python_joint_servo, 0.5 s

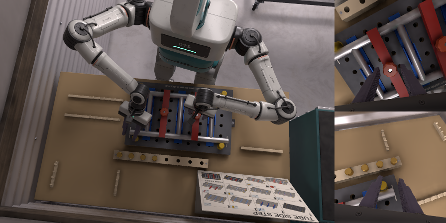R joints 124 24 -124 111 -101 65 99, 536 -128 932, 52 -11 -85, -20 -98 0, 42. L joints 92 40 -79 122 98 -99 -102, 354 133 928, 0 0 -100, -10 -100 0, 54. Torso joints 296. Base. Camera 659 95 2110, -23 -8 -97, -30 95 -1
right.servo_j([2.162, 0.427, -2.160, 1.933, -1.763, 1.131, 1.728])
right.gripper.move(0.042)
left.servo_j([1.612, 0.695, -1.382, 2.133, 1.716, -1.735, -1.788])
left.gripper.move(0.054)
torso.move(0.296)
base.move(0.000, 0.000, 0.000)

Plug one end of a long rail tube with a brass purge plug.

right.servo_j([1.993, 0.752, -2.189, 1.990, -2.266, 0.819, 1.403])
left.servo_j([1.608, 0.699, -1.392, 2.136, 1.706, -1.725, -1.791])
torso.move(0.295)
